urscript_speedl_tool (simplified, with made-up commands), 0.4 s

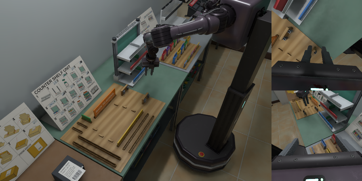R 436 823 1573, -66 54 -52, -62 0 79, 110. L 86 966 1185, -7 100 4, 99 6 12, 28. Base. Camera 1137, 0 69 72, 100 0 0

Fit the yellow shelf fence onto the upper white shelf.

right: speedl(in_tool([0.000, 0.000, 0.000, 0.00, 0.00, 0.00]), a=5)
right: rq_move(0)
left: speedl(in_tool([-0.029, 0.005, 0.029, -0.01, -0.01, 0.03]), a=5)
left: rq_move(189)
set_base([0.000, 0.000, 0.000])
